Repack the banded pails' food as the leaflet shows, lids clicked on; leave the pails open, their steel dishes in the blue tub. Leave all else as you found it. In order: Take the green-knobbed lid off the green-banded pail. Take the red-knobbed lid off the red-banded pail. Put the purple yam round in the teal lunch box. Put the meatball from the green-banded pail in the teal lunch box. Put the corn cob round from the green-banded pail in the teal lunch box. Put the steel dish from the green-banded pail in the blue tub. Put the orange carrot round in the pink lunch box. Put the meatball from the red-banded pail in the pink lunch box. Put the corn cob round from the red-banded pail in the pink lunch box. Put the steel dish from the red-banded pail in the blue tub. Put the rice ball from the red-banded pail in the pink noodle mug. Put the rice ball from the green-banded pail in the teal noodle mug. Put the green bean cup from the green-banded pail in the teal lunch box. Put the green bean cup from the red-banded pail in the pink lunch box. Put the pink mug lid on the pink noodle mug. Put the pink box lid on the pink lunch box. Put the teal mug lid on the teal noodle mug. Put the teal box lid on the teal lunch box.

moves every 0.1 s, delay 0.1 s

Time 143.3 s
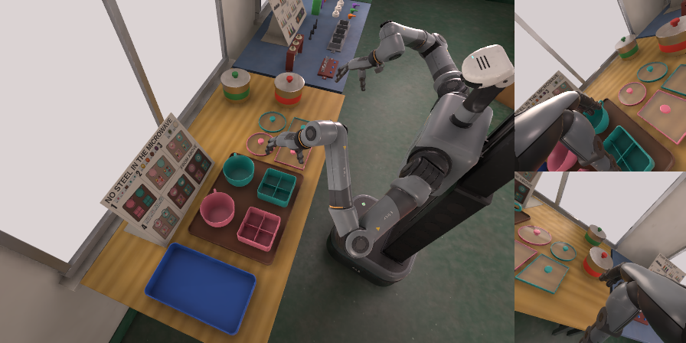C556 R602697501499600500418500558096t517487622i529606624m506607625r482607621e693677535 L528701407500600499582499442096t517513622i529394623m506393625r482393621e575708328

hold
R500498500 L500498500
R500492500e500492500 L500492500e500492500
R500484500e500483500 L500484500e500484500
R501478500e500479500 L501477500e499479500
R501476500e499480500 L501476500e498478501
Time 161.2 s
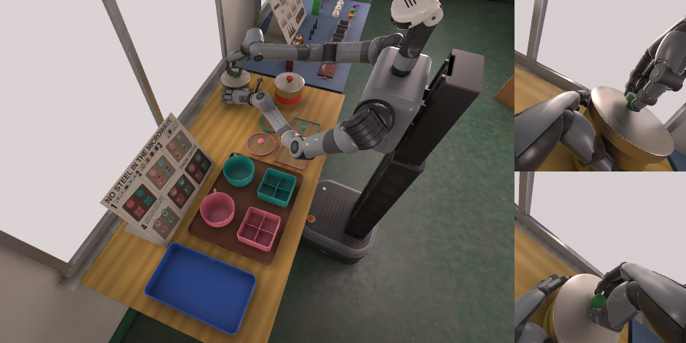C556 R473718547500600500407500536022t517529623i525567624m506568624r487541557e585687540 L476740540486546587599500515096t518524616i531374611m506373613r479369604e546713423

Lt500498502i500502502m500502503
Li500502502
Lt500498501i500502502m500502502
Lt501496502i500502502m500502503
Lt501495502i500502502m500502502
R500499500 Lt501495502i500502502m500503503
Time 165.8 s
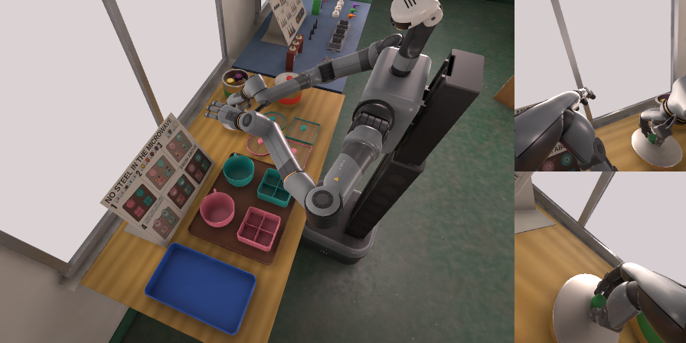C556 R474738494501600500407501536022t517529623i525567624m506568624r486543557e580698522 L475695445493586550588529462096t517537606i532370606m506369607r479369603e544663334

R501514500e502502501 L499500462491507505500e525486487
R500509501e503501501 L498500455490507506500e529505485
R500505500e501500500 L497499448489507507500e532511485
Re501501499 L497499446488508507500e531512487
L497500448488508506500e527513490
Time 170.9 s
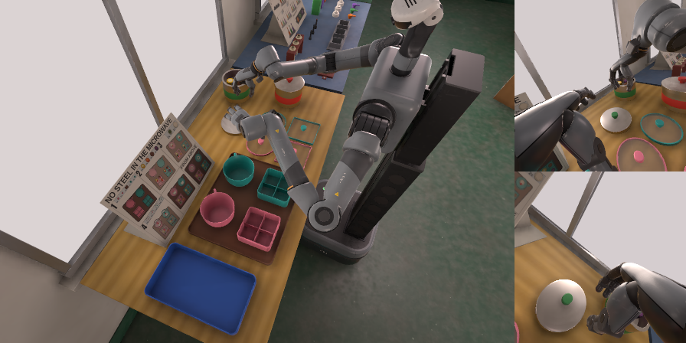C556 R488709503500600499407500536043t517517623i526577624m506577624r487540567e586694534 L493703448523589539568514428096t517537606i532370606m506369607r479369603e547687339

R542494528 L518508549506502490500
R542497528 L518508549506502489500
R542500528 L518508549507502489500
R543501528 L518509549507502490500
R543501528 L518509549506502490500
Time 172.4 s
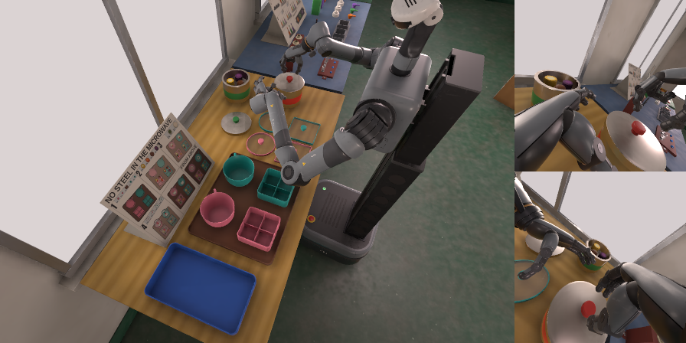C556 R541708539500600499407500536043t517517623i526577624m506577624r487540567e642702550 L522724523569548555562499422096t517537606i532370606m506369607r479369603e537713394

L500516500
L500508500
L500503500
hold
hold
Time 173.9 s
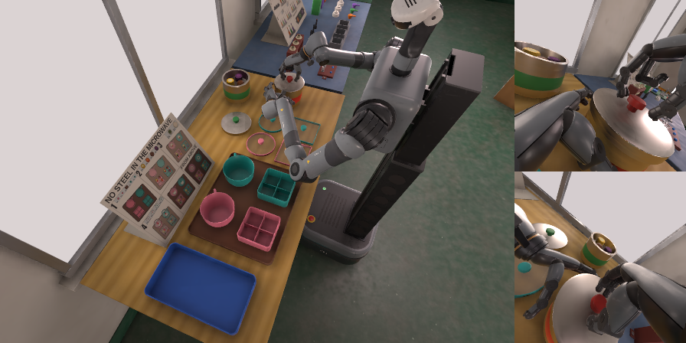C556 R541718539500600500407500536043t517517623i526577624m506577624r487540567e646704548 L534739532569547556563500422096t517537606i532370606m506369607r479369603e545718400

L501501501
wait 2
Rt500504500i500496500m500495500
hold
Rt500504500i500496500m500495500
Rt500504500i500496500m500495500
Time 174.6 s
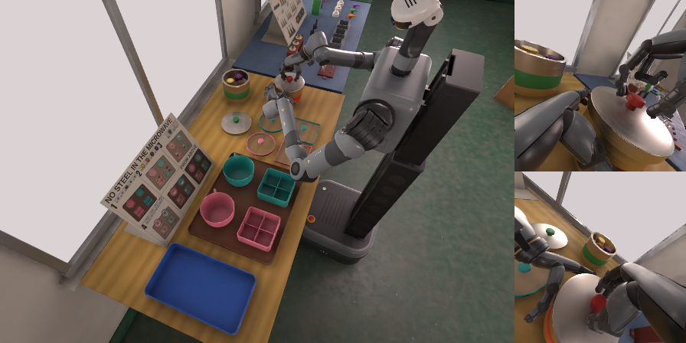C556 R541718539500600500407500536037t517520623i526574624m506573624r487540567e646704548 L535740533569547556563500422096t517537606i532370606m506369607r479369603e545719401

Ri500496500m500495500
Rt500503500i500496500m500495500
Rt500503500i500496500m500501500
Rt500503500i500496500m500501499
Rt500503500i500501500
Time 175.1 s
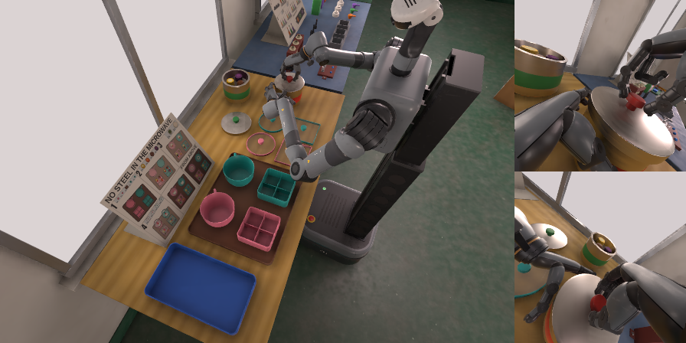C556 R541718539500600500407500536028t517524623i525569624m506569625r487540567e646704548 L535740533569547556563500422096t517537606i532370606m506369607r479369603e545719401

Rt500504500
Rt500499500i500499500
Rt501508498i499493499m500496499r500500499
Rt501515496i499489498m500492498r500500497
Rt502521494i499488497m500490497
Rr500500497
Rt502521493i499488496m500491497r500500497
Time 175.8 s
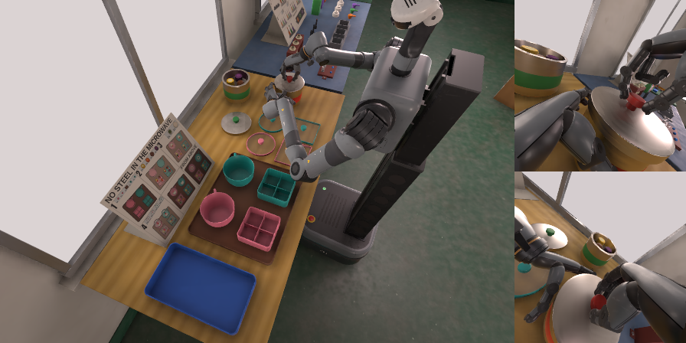C556 R541718539500600500407500536023t517528623i525567625m506568624r487540564e646704548 L535740532569547556563500422096t517537606i532370606m506369607r479369603e545719401

Rm500490497r500500497
Ri499488497r500500497
Rr500500497
Lt500495505i500502503m500502503
Rr500501498 Lt501490508
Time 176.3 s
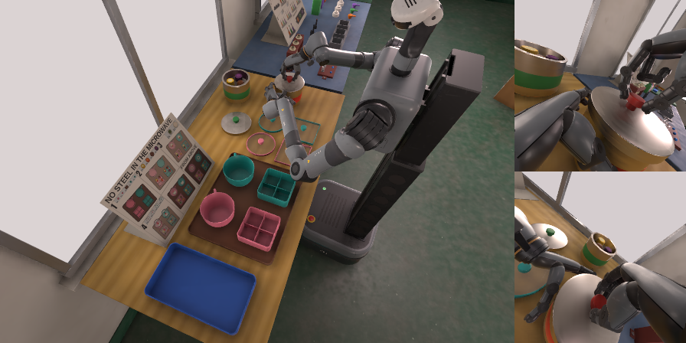C556 R541718539500600500407500536023t517528623i525567625m506568624r487540560e646704548 L535740532569547556563500422096t517537606i532370606m506369607r479369603e545719401

Lt501488509
Lt501492505i500502502m500502502
Rr500501499 Lt501494504i500502502m500502503
Lt500496503i500502502
Li500502502m500502502
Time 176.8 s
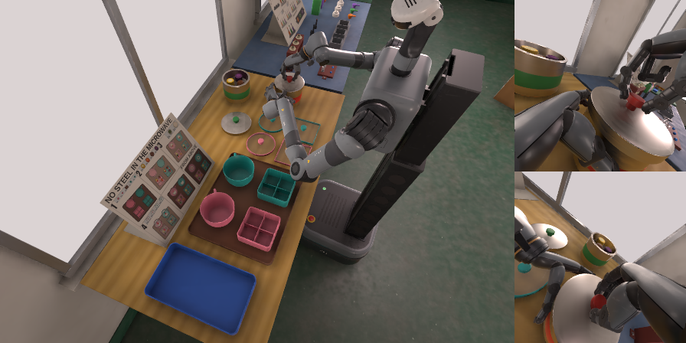C556 R541718539500600500407500536023t517528623i525567625m506568624r487541558e646704548 L535740532569547556563500422096t518525616i531373610m506371611r479369603e545719401

Lt500496502i500502502m500502502
Lt501494503i500502502m500502503
Li500502502m500502503
Lt500498501i500502502
Lt500498501i500502502m500502503
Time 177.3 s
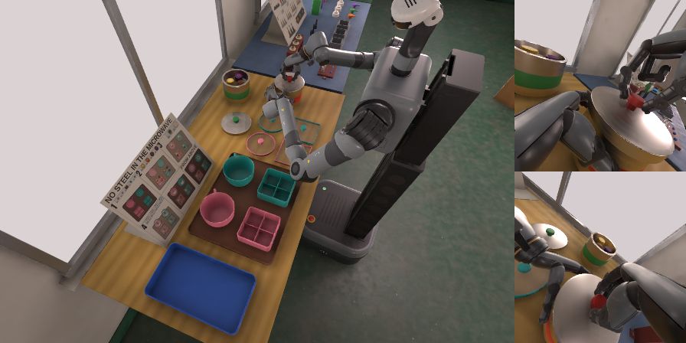C556 R541718539500600500407500536023t517528623i525567625m506568624r487542557e646704548 L535740532569547556563500422096t519519619i531375613m506374615r479369603e545719401

Li500502502m500502503
R500499500 Li500502502m500503503
R500498500 Li500502502m500504503
R500497500 Lm500505503
Rt503522493i499487496m500489496r500501499 Li500504502m500505502
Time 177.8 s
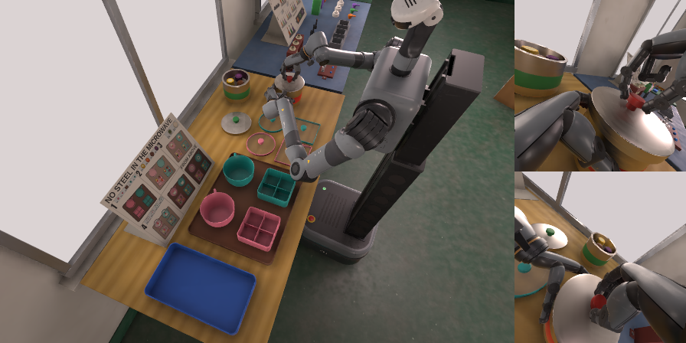C556 R541718539500600500407500536023t517528623i525567625m506568624r487542557e646704548 L535740532569547556563500422096t519519620i531377615m506378620r479369603e545719401

R500496499t503525491i499485495m500488495 Lm500506502
R500495499t504528490i499484495m500487495 Li500502501m500506502
R500495499t504530489i499484495m500486495
R500497500t503523492i499487496m500489496 Lm500505502
R500496500t503520494i499488497m500491497
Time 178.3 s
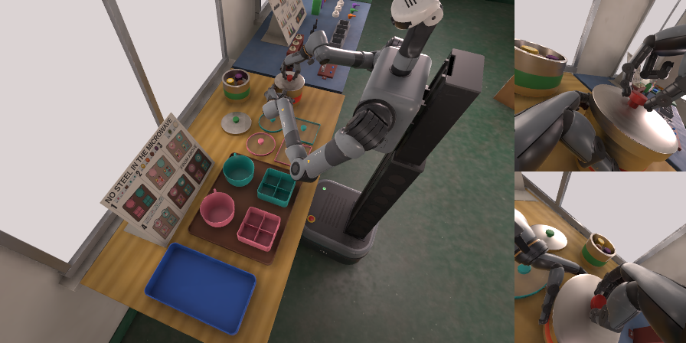C556 R541716539500600500407500536022t517528623i525566625m506567624r486543556e645704548 L535740532569547556563500422096t519519620i531379616m506384622r479369603e545719401

R501495500
R501494500t503522493i499487496m500490496 Lm500506502
R500493500t503525491i499485495m500488495 Li500501501
R500493500t503528490i499484495m500487495 Li500502501m500507502
R500494500t503530488i499484494m500486494
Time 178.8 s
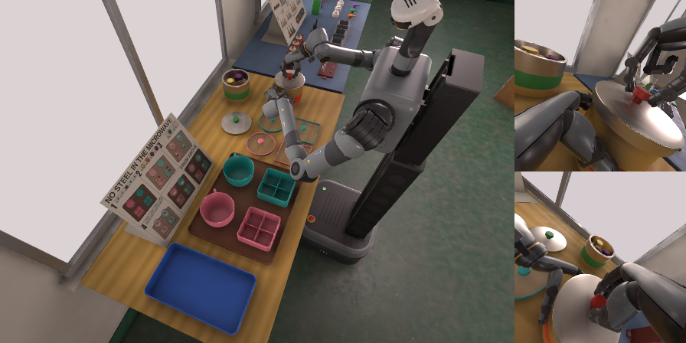C556 R541714539500600500407500536022t517528623i525566625m506567624r486543556e644703549 L535740533568547556563500422096t519519620i531380616m506385623r479369603e545719401

R500496500 Lm500507502
Li500501501
hold
hold
hold
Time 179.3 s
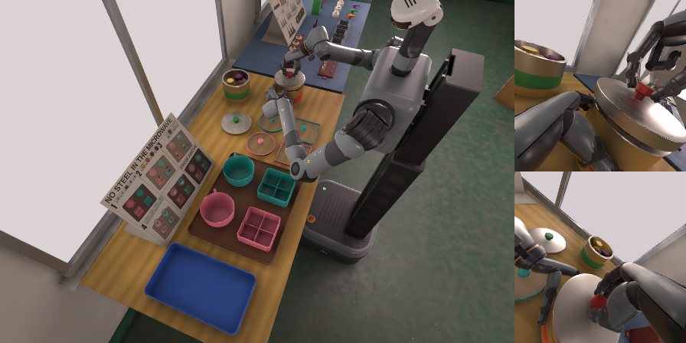C556 R541712539500600500407500536022t516529623i525566624m506567624r486543556e643703549 L535740532568547556563500422096t519519620i530381617m506388624r479369603e545719401

R501487499 L492494493t500499501m500500499
R501472500500499500500 L483487485t500499500i500499500m500499500
R502460501500496500500 L475478479t500502499m500496498
R504455503500492500500 L472470478t499505497i500498498m500494496
R507464507500484500500 L481458485t499510495i501494495m500492493
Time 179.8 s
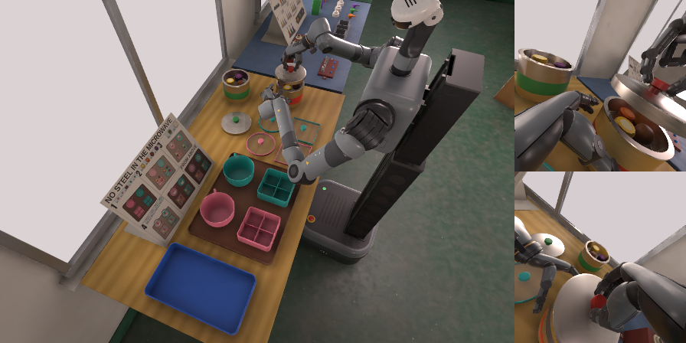C556 R541701539500600500406500534022t516529623i525566624m506567624r486543556e639700552 L529735527568547556563500422096t519519620i530382618m506387624r479369603e542717397

R512479511500476500500 L492449493t499512492i501490492m500489490
R517495511500473500500 L497446495t499513490i502487488m500489490
R519506507500473500500 L497447491499500502500m500491492
R522511501500473499500 L492455478498500505500t500505495i501495493m500493494
R526512497500473499500 L486465465496499508500i500498497
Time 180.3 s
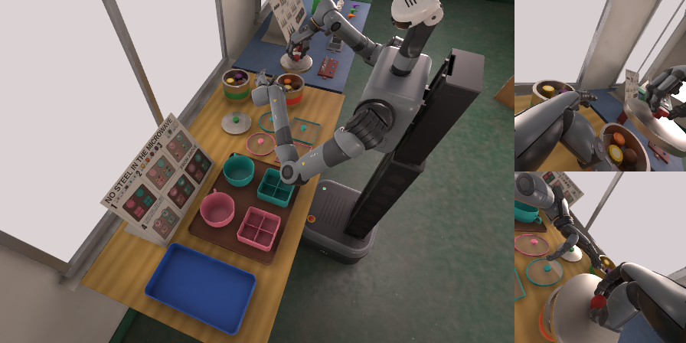C556 R548693544500600500400500492022t516529623i525566624m506567624r486543556e643699552 L523708521568548555563500423096t517535609i532372609m506373611r479369603e534711393

R529514494500473500500 L483475456495498509500i500500499
R532515492499473500500 L482483452495498510500t500501499
R535517491499473499500 L481490450494499511500
R536518489500473499500e527497491 L481494449494499511500
R536518488500473499500e533487496 L480497449494498511500
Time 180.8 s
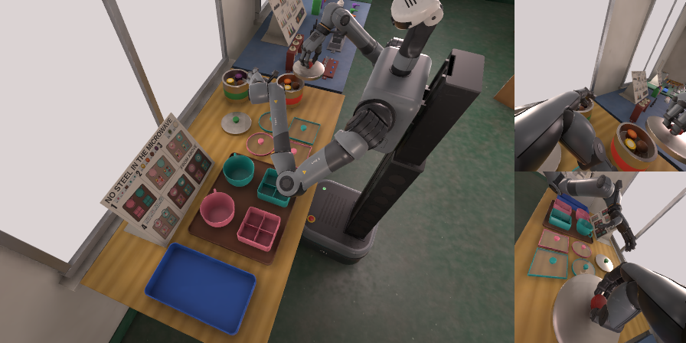C556 R565701541499600500418499443022t516529623i525566624m506567624r486543556e655703545 L513696497555565552566505425096t517537607i532370606m506369608r479369603e530703375

R537519487500473499500e537477499 L481499449493498511500
R536526488500473499500e534480495 L481499449493498511500
R533535489499475499500t505529489i499484495e530484492 L480500449494498511500
R524544492499482499500e524486492 L480501449494498511500
R514549495500490499500e517494491 L480500449493498511500
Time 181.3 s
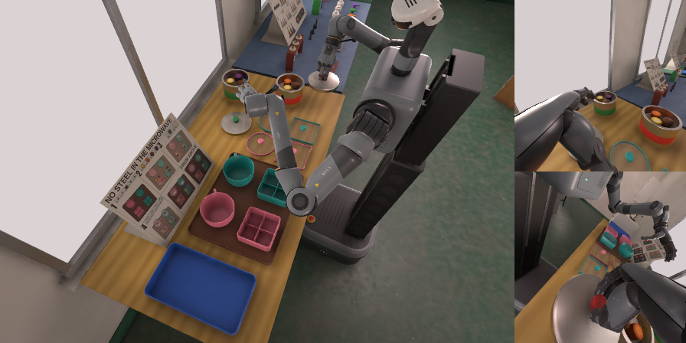C556 R584715534499600500455500411022t517529623i525566624m506567624r486543556e674695542 L502695469537580546568510427096t517537607i532370606m506369608r479369603e537694353

R507548498 L480500449493498511500
R502543499500499500500 L480501449494498511500
R500535499 L481501449494498511500
R500526500 L481500449493498511500
R500515500 L480500449493498511500
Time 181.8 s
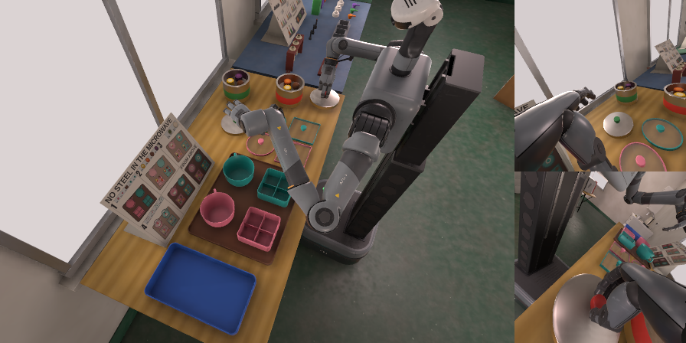C556 R588739533500600499464499407022t517529623i525567624m506567624r486543556e679695537 L491695441517591538568517429096t517537607i532370606m506369608r479369603e550688338

R500507500 L480501449493498511500
L480502449493497511500
L480502449493497511500
L482501453494498510500
L484501458495498509500
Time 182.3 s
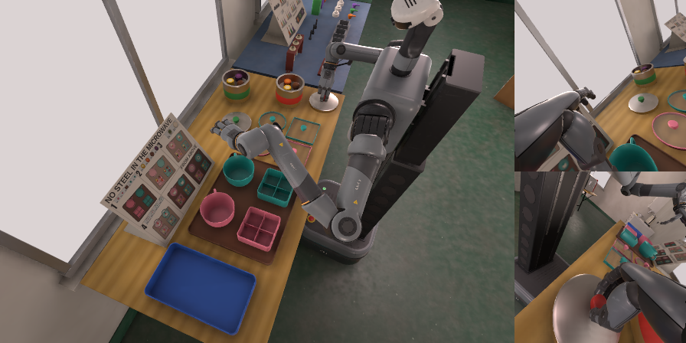C556 R588744533500600500464500407022t518529623i525567624m506567624r486543556e679696537 L481695416498596528567522429096t517537607i532370606m506369608r479369603e563688332

L488501467495498507500
L491501475496499505500
L494500485498499503500
L497500493499499502500
hold
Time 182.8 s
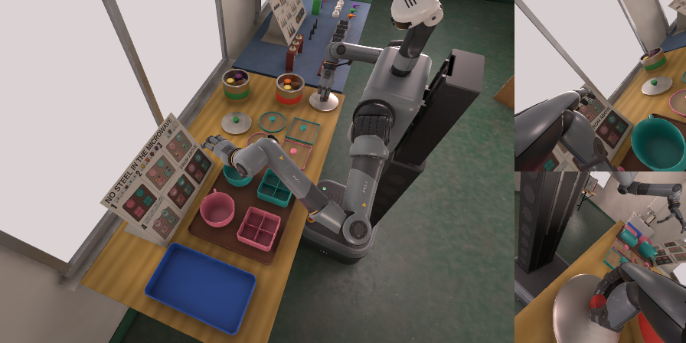C556 R588744533500600500464500407022t518529623i525567624m506567624r486543556e679696537 L474695397483597520566526429096t517537607i532370606m506369608r479369603e569690331

hold
L500500500
Rt503529489
Rt502522492i499487496m500490496
Rt500508498i500496499m500496499
Rt500499500i500501500m500501500
Rt500499500i500501500m500501500
Rt500499500i500502500m500502500
Rt500498500i500502500m500502500
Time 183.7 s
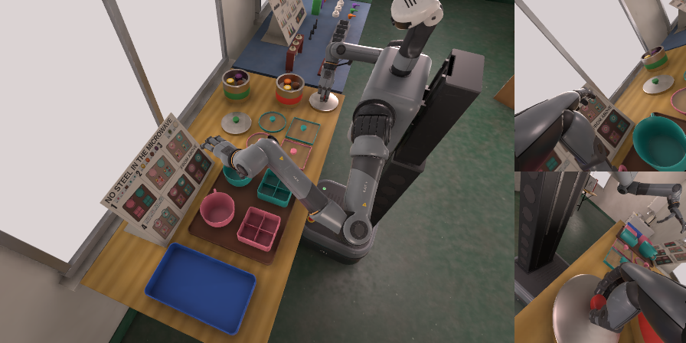C556 R588744533500600500464500407026t517526623i525569625m506569624r486543556e679696537 L474695396482597519566526429096t517537607i532370606m506369608r479369603e569690331

Rt500493500i501506500m500506500r500499502
Rt500489500i501507500m500508500r500499505
Rt500492500m500505500r500497506
Rt500497500r500498507
Rr500499505
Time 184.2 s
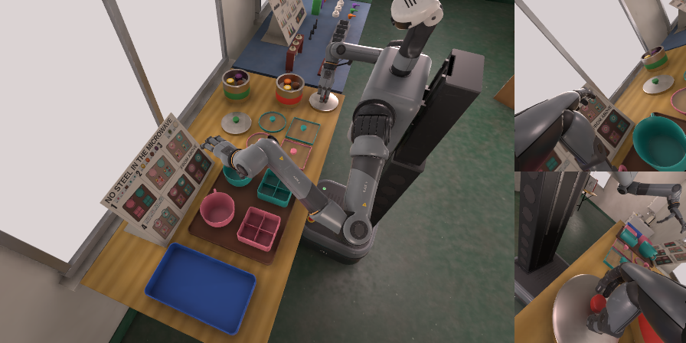C556 R588744533500600500464500407043t517517623i526576625m506577624r487540561e679696537 L474695396482597519566526429096t517537607i532370606m506369608r479369603e569690331

Rr500500504
hold
R500499500
R500497500
R500488500
R500477500
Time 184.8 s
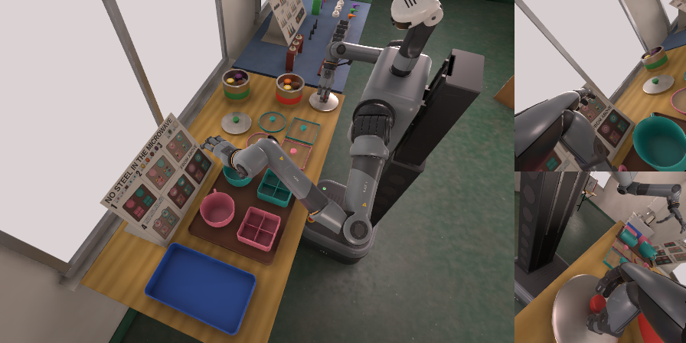C556 R588743533500600500464500407043t517517623i526576625m506577624r487540566e679696537 L474695396482597519566526429096t517537607i532370606m506369608r479369603e569690331

R500465500
R499456502500501500500
R496452505500504500500
R493452509500508500500
R486457517501514500500
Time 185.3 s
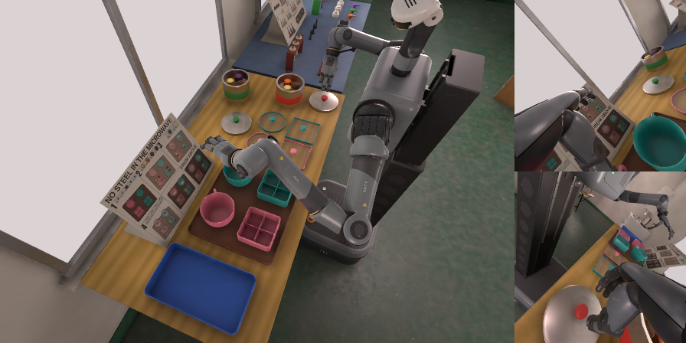C556 R587723534499600500461500408043t517517623i526576625m506577624r487540566e678693540 L474695396482597519566526429096t517537607i532370606m506369608r479369603e569690331

R480465524501519500500
R477479529501523501500
R475492532501525502500
R474499532502526502500 L500500500
R474500532503526501500
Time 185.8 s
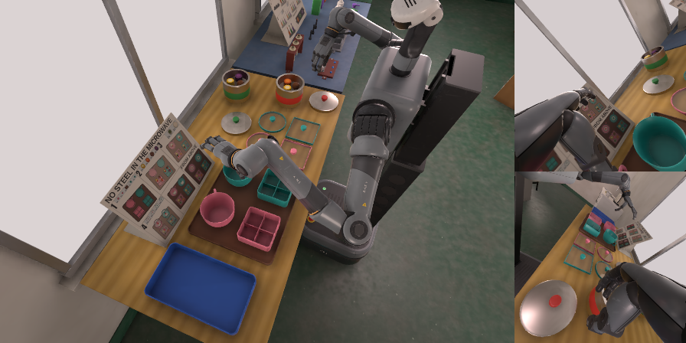C556 R577707547498600502431501428043t517517623i526576625m506577624r487540566e672690547 L473695396482597519566526429096t517537607i532370606m506369608r479369603e569690331

R474500533503526501500
R474501533503526501500
R474501532503526501500
R474501532503526501500
R474501532504526500500
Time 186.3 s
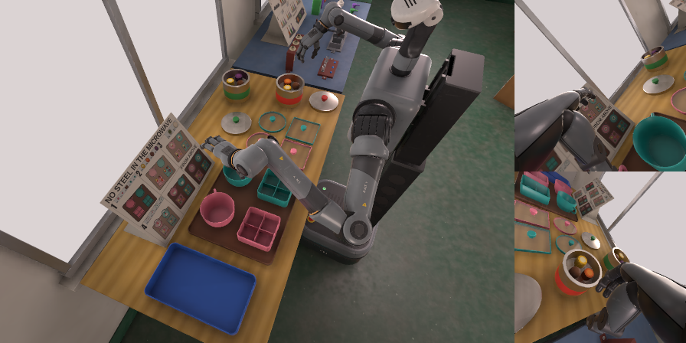C556 R562707565500600507405502470043t517517623i526576625m506577624r487540566e666687552 L473695396482597519566526429096t517537607i532370606m506369608r479369603e569690331

R474501533504526500500
R473500533503526501500
R473500533503526501500
R474501533504527500500
R474501532504526500500
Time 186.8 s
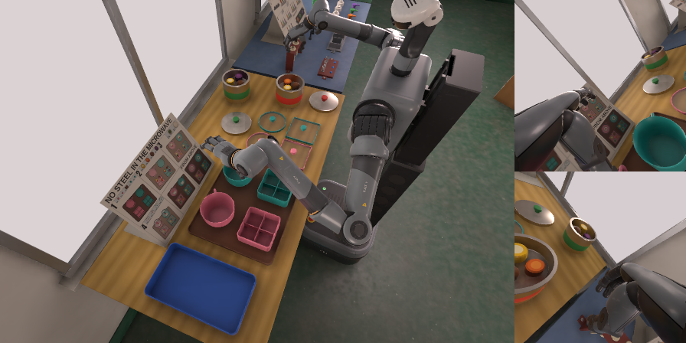C556 R548707583505599510402503519043t517517623i526576625m506577624r487540566e654683558 L473695396482597519566526429096t517537607i532370606m506369608r479369603e569690331

R474501532504526500500
R475501532504526500500
R476501529503523500500
R479501526503520500500
R484500521503516500500
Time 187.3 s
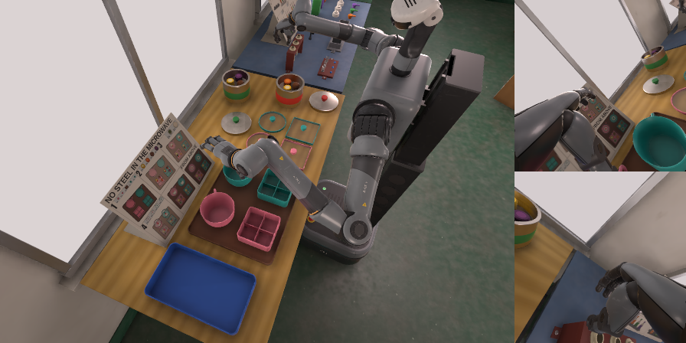C556 R534707600511599510422502562043t517517623i526576625m506577624r487540566e633684561 L473695396482597519566526429096t517537607i532370606m506369608r479369603e569690331

R488500515502512500500
R493501509502508500500
R496501504502504500500
hold
R500500501
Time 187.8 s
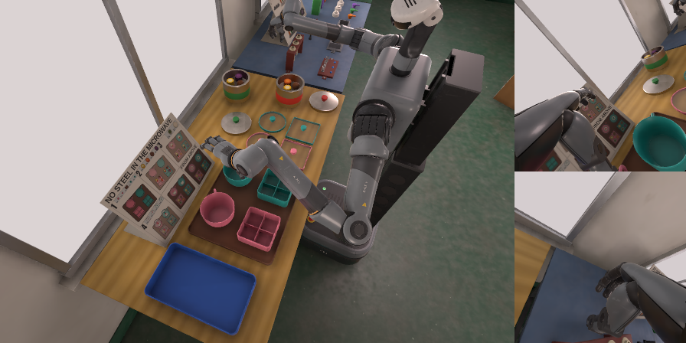C556 R528707608513599511436500577043t517517623i526576625m506577624r487540566e622683561 L473695396482597519566526429096t517537607i532370606m506369608r479369603e569690331

R500500501500500500500
R500500500
B500500501
B499500509
B497500524
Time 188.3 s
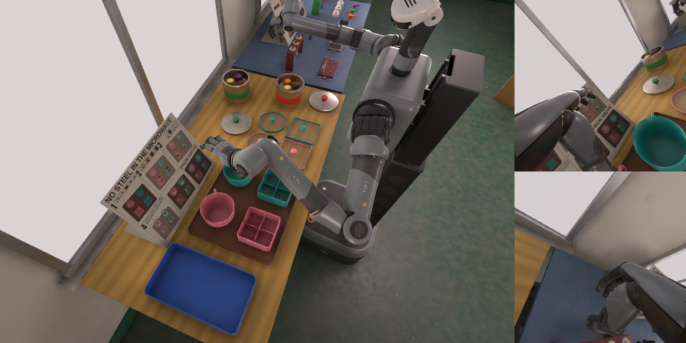C556 R528707608513598511436500577043t517517623i526576625m506577624r487540566e622683561 L473695396482597519566526429096t517537607i532370606m506369608r479369603e569690331

R500499499 L501500498 B496500542
R499498497 B494500556
B493500564
L500500498 B493500567
R500500500 B493500566
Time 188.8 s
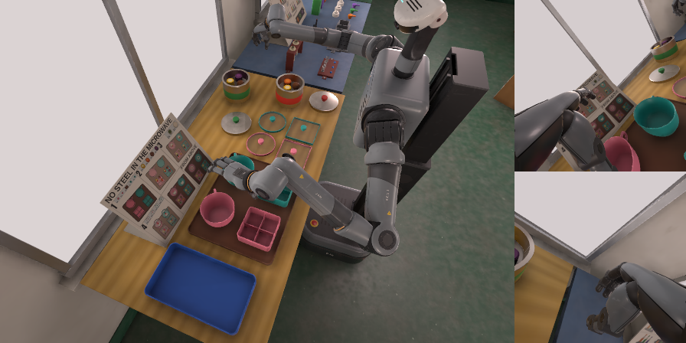C556 R503707588511598513425500566043t517517623i526576625m506577624r487540566e604683557 L484695371480597516576526441096t517537607i532370606m506369608r479369603e589690322

B493500560
B495500550
R501500501 L500500501 B496500536
L499500502 B498500519
R501501503
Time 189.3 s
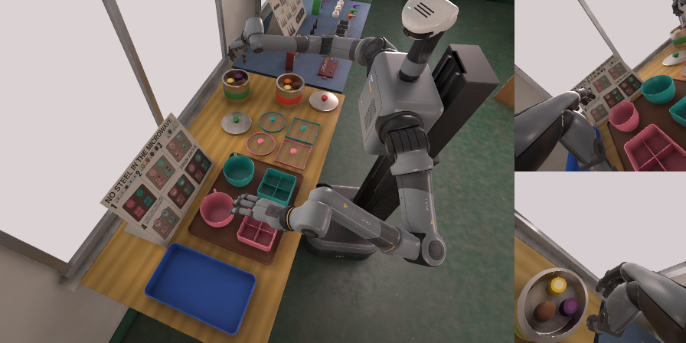C556 R477707558509598515413500549043t517517623i526576625m506577624r487540566e581683549 L504695341477597511587526458096t517537607i532370606m506369608r479369603e617690316

L499499503
R500501502
hold
hold
hold
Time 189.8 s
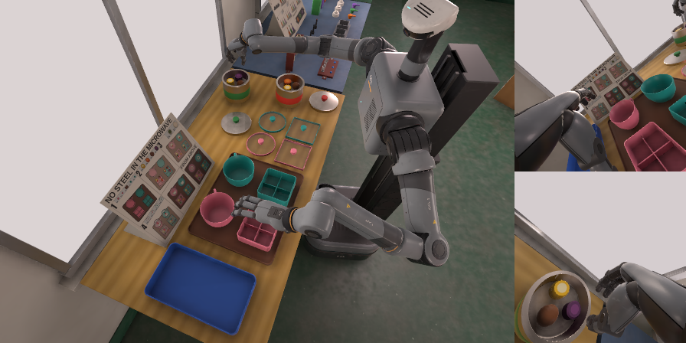C556 R476708558508598515412500548043t517517623i526576625m506577624r487540566e581683548 L504695341477597511587526459096t517537607i532370606m506369608r479369603e617690315

hold
hold
Rt499497501i500504501m500495499
Rt499488502i501514502m500481488
Rt499478500i502523500m500473472
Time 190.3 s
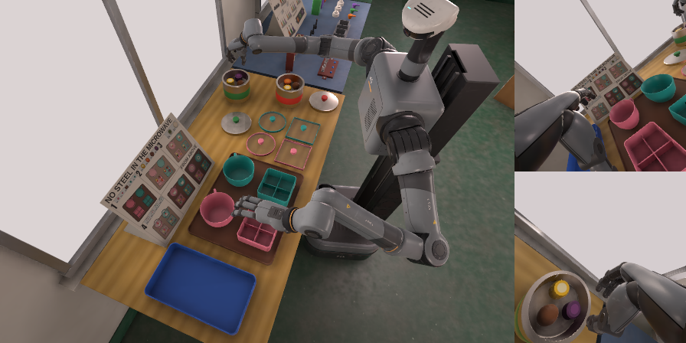C556 R476707558508598515412500548044t517515624i526579625m506574623r487540566e581683548 L504695341477597511587526459096t517537607i532370606m506369608r479369603e617690315

Rt500476498i502522498m500474459
Rt501481497i502515497m500487465
Rm500497482
Rm500498493
Rm500499497
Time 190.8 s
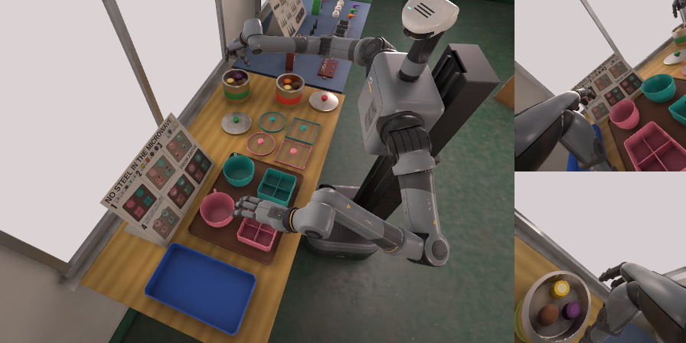C556 R476707557508598515412500548071t517488622i529605624m506545578r487540566e581683548 L504695341477597511587526459096t517537607i532370606m506369608r479369603e617690315

R500501500t500502501i499493502
R500507500t500508502i499487502
R500514499t500511502i499485501
R499516499t500513501i499490500
R499515499i499491499
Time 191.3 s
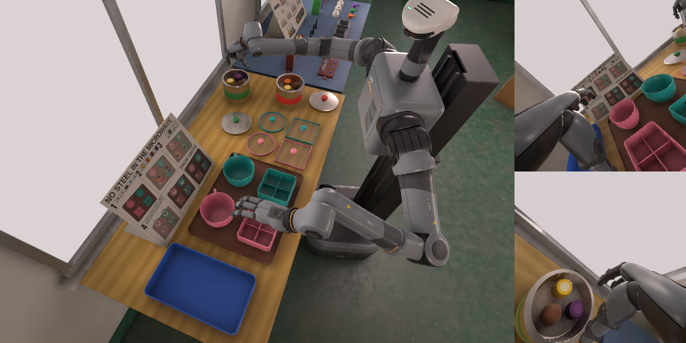C556 R476711557508598515412500548056t517495624i528591625m506544575r487540566e582684548 L504695341477597511587526459096t517537607i532370606m506369608r479369603e617690315

R500511499i499490500
R500506499t499505499i499490500
R500502499t499509499i499495500
Rt500510500i500497500
Rt500501500
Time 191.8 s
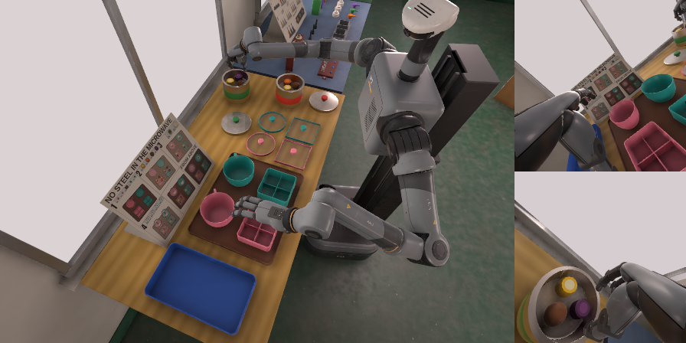C556 R476715557508598515412500548036t517508624i526579625m506544575r487540566e582686547 L504695341477597511587526459096t517537607i532370606m506369608r479369603e617690315

Rt500505500i499490499m500500498r500500499
Rt500499500i500499500m500500499r500500501
Rt500503500
R501500501t500503500m500500501r500500501
hold
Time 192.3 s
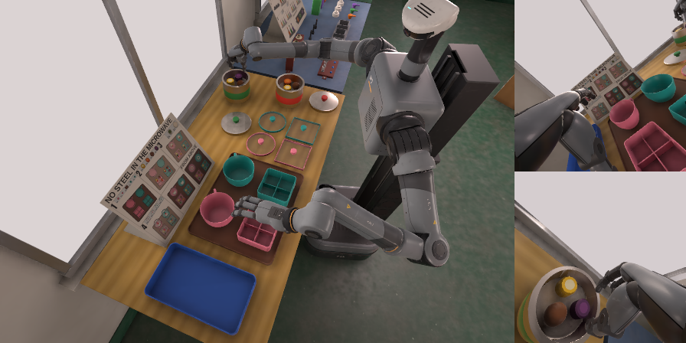C556 R476715557508598515412500548031t517512624i526576625m506544574r487540567e582686547 L504695341477597511587526459096t517537607i532370606m506369608r479369603e617690315

hold
hold
R500508500503499498500
R500516500506499496500
R500522501506500497500
R500524500
